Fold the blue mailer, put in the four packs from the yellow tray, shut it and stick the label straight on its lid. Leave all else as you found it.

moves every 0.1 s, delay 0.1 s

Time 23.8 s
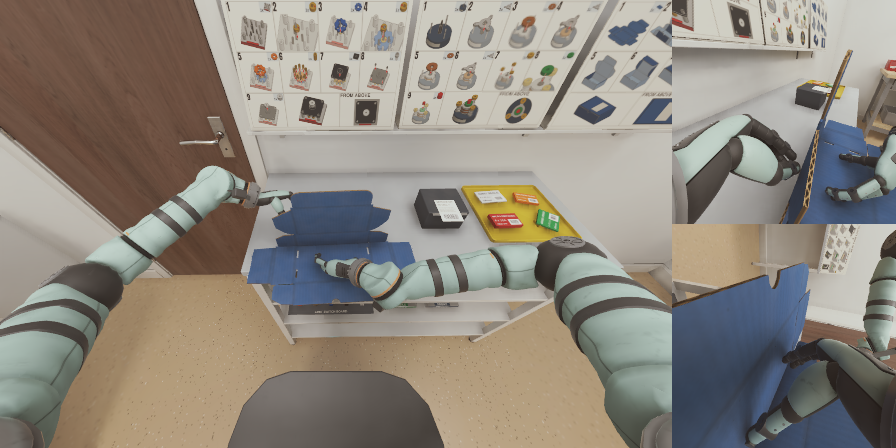C549 R500632333499563578400497501081t513489603i519585605m503590605e592578296 L474609349558566453437500423001t514467604i518453605m503453605e398584289 E500545

Ri505489502
hold
Ri505488502 Lt500504501
R503504500501500497500i504488502 L501500497501500501500
R503504500502500498500 L501502493502499503500t499505501
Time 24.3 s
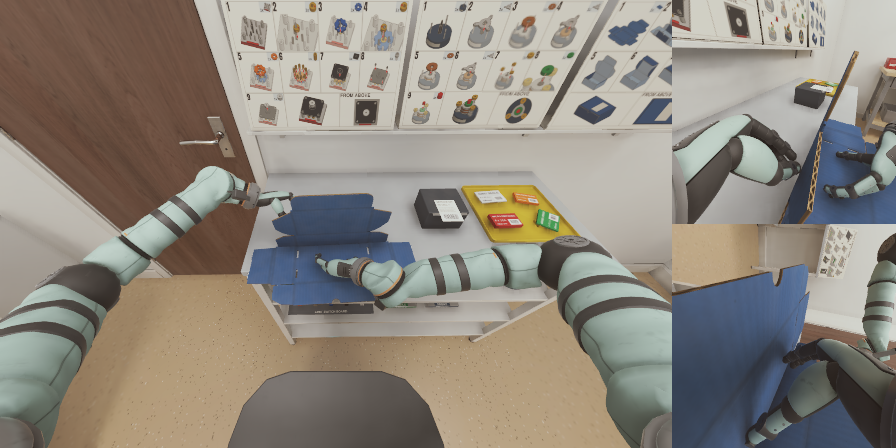C549 R500632333497563578400496499081t513489603i519586605m503590605e593577296 L474609349558567453436500423002t514467604i518453605m503453605e398584289 E500545

R503504500503501498500 L501504488503499504500
R503504500503501498500 L501505485504498505500
R503504500503500498500 L502507484504498505500t498504501
R503504500503500498500 L502509485504498505500
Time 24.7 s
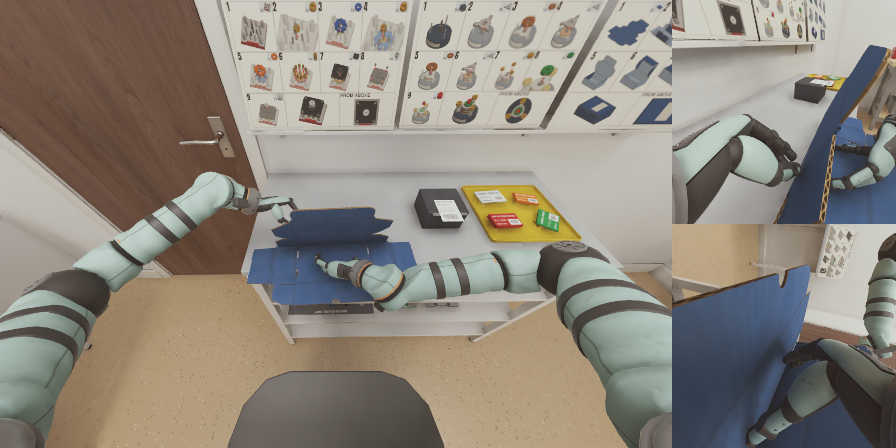C549 R500633333497560580400495499081t512489603i518585605m503590605e593579294 L474611345554572457438500421003t514469604i518453605m503453605e394584285 E500545

R503504500503501498500 L502511489504499506500t498503501
R503504500503501499500 L502514493504500506500t498502501
R503505500503501499500t501500500e498503499 L502516496505500507500t498502501
R503504500503501498500i504488502e498502500 L502515497506500508500
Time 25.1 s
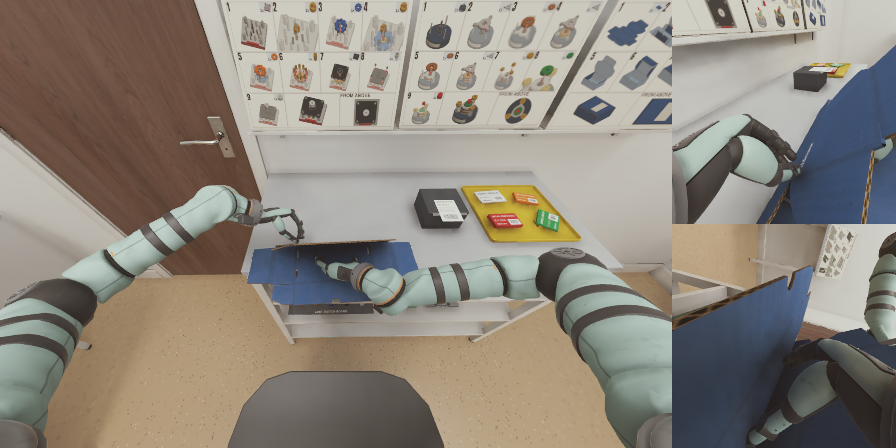C549 R500633333496555583400494499081t512489603i518585605m503590605e594582293 L474617340549579463440500420004t513469605i518453605m503453605e391585282 E500545

R503504500503500498500 L502514497506500509500t498502501
R503504500503500499500t502500500 L502512496506500508500
R503504501503501498500 L502507497505500506500t498502500
R503504501501501498500
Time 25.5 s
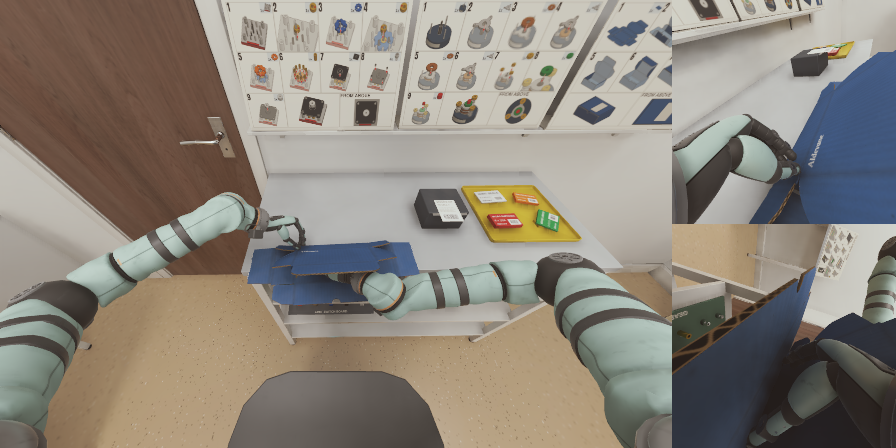C549 R500633333495551586400493499081t511489603i518584605m503590605e594584292 L474623340539587471440500420001t513467605i518453605m503453605e391585282 E500545

Rt503500500i504488502 L501503501499500500500
L500501507497500497500t497505501
L500500513495500493500t496505501
Rt504501500 L499498517493500490500
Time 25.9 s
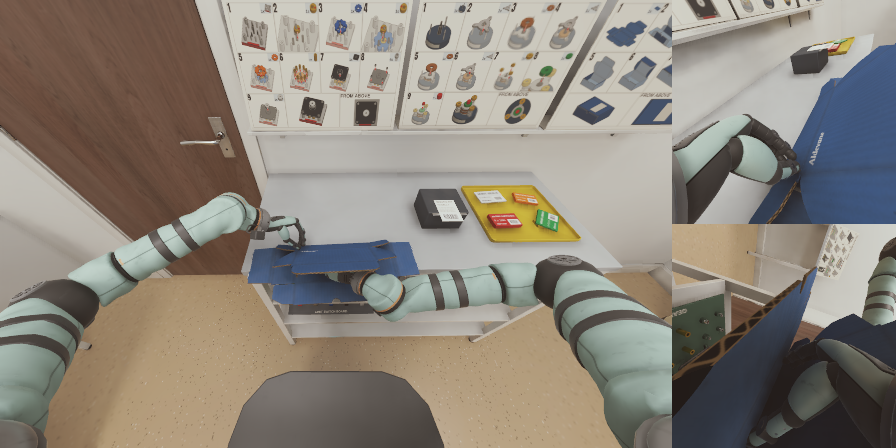C549 R500633333496550587400493499081t511489603i518584605m503590605e594585292 L474624341538588471440500420001t513467604i518453605m503453605e392585283 E500545

L499497518492500489500t498504501
Rt505501500 L499500518492499489500
Rt506501500i503488502 L497504517492499490500
Rt507501500 L494507517493500491500t500502500
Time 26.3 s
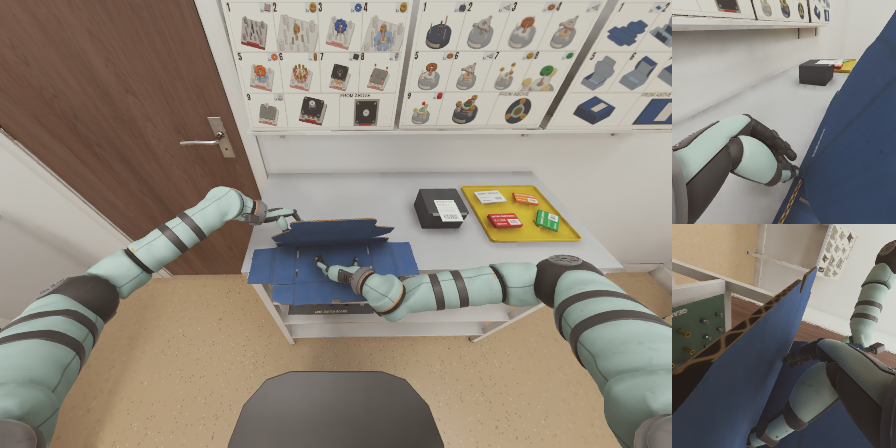C549 R500633333496550587400493499081t511489602i518584605m503590605e594584292 L474623348552576461440500420004t511470605i518453605m503453605e398588286 E500545

L494508515495500492500t501501500
Rt508502501 L495507512496499494500t502500500
Rt508504501 L496505507498499497500t502498499
Rt507505502i504489502
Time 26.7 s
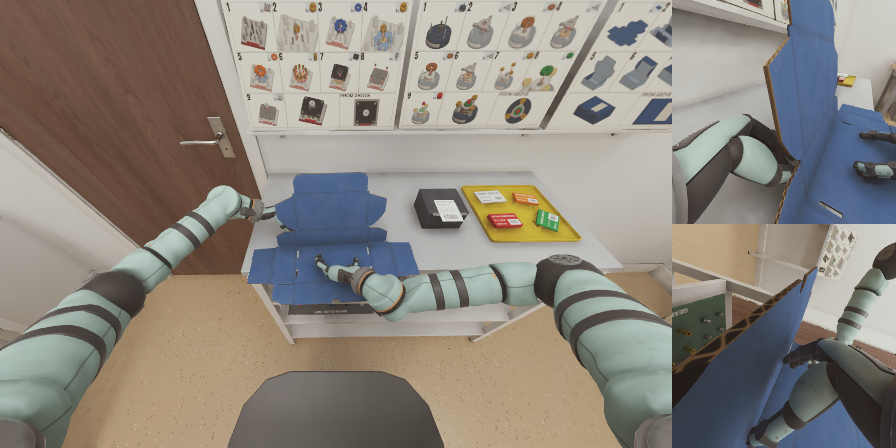C549 R500633333496550587400494499081t512489602i518584605m503590605e593584292 L471627355561565454440500420005t511471605i518453605m503453605e405590289 E500545

Rt507506502 L500499500500500500500
Rt508506502 Lt500499500
Rt508506501 L501499500
Rt508505501
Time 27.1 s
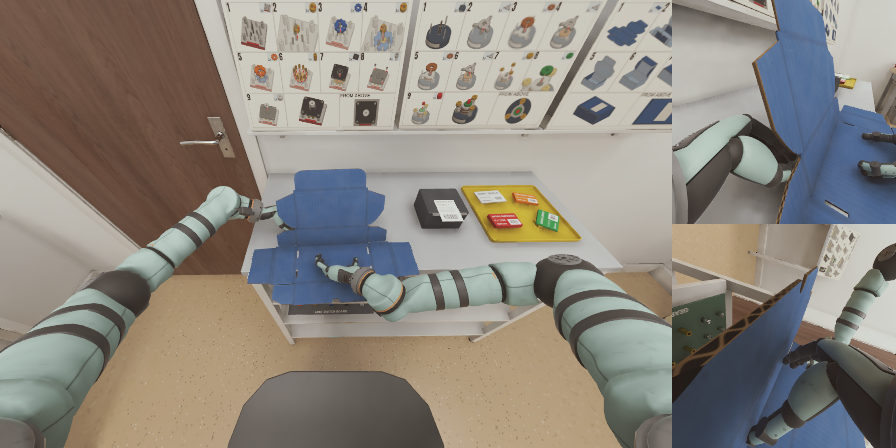C549 R500633333496550587400494499081t512490603i518584605m503590605e593584292 L470627355561564454440500420003t512469604i518453605m503453605e406591290 E500545

Rt508504500
Rt508502500
Ri503489502
Rt509502500
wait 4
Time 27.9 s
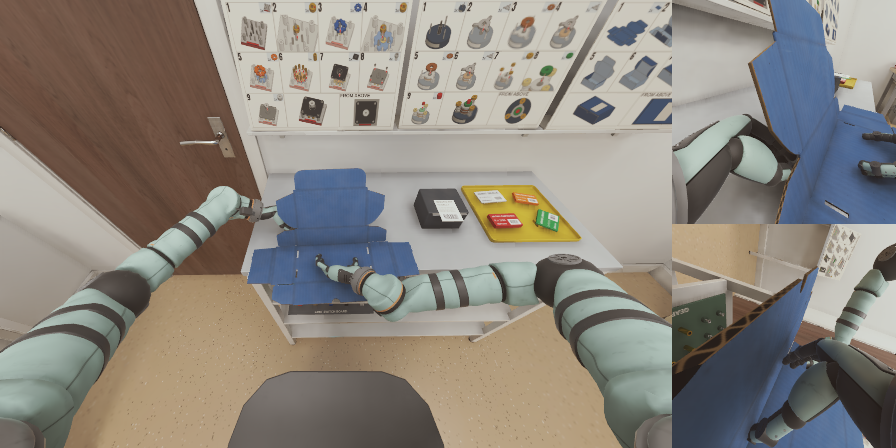C549 R500633333496550587400495499081t512492602i517583605m503590605e593584292 L470627355561564454440500420002t512468604i518453605m503453605e406590290 E500545

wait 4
Rt508502500
hold
hold
hold
Rt507502501
hold
Ri504490502
Ri504490502
hold
hold
hold
Rt507502500i504491502
hold
hold
Rt506502500
Ri504491501
hold
Ri504492501
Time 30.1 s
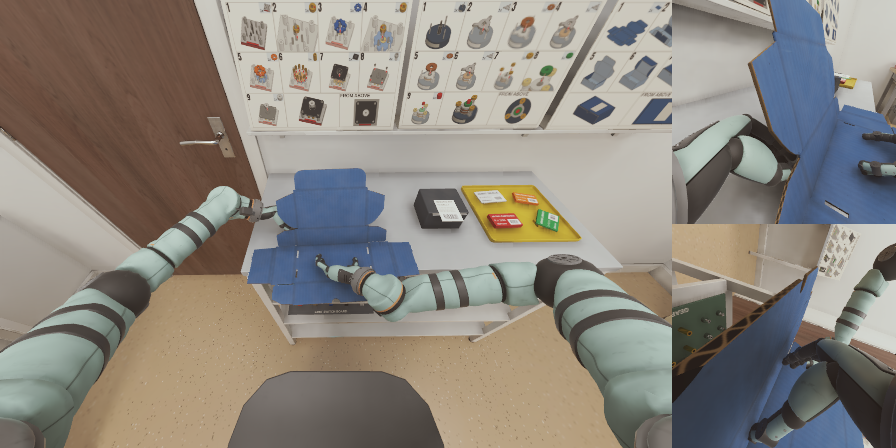C549 R500633333496550587400494499081t512492602i517583606m503590605e593584292 L470627355561564454440500420002t512468604i518453605m503453605e406590290 E500545

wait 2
Ri504491502
Ri504490502 L499500499499499499500
L494501499497495498500
Rt505502501 L489502498495492496500
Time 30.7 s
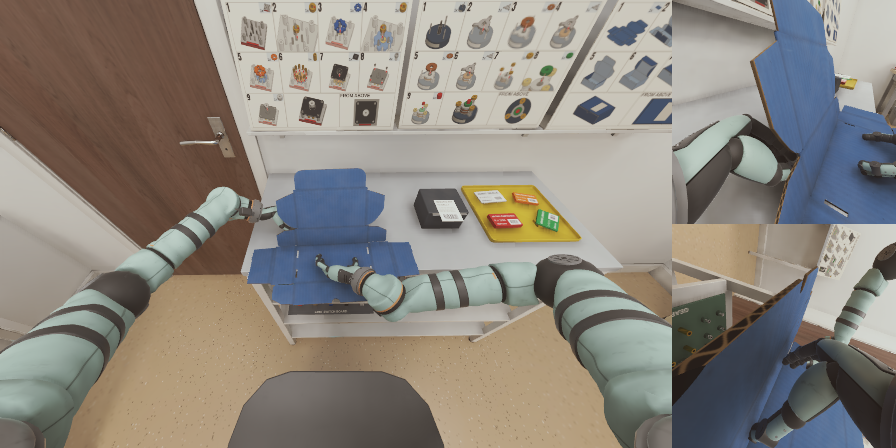C549 R500633333496550587400494499081t512493602i517583606m503590605e593584292 L470628355563563454441500419002t512468604i518453605m503453605e405591289 E500545

L485504498493489494500
L483506498491486494500
L482506497491486494500
Rt505502500i505491502 L484504494493487493500
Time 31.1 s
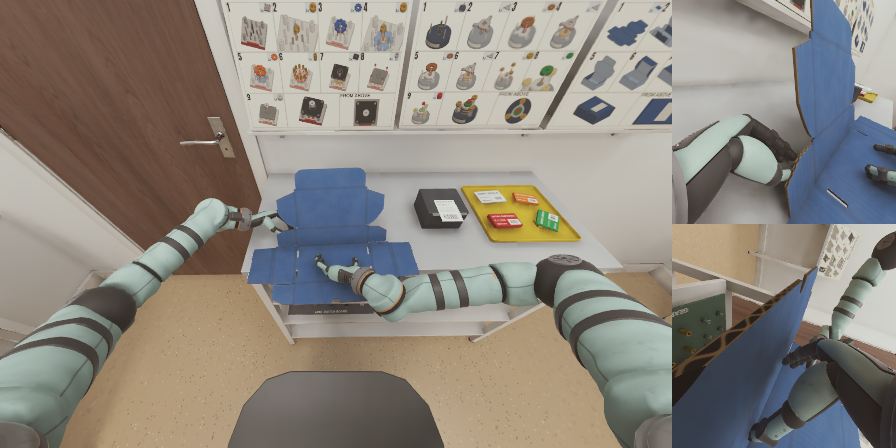C549 R500633333496550587400494499081t512492603i517583606m503590605e593584292 L463630355575552460457494410002t512468604i518453605m503453605e401594284 E500545

L487502489494489494500
L491501484496490497500e480502477
L496498482498490500500
Ri505491501 L501496480499488501500t501500500
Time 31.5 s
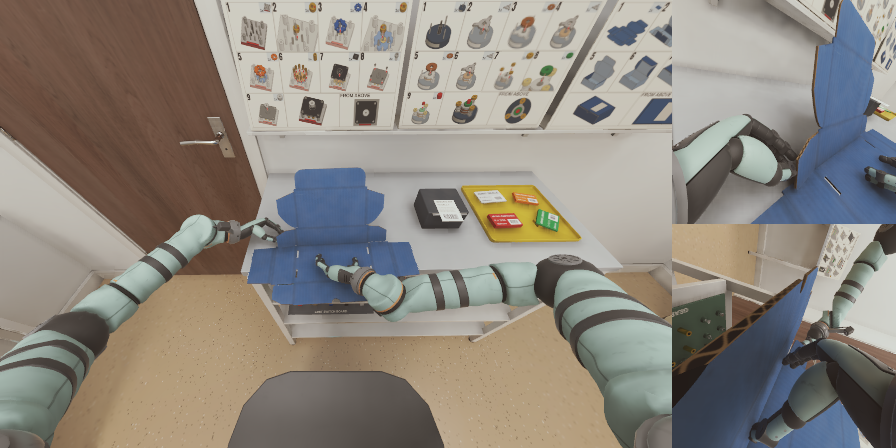C549 R500633333496550587400494499081t512493602i517583606m503590605e593584292 L458630350585545471473489404001t512467604i518453605m503453605e393596274 E500545

Ri505492501 L505494480500486503500
L508493482500485504500t501502501
L511493485500487504500
Ri505491502 L513493487500489503500e489484499
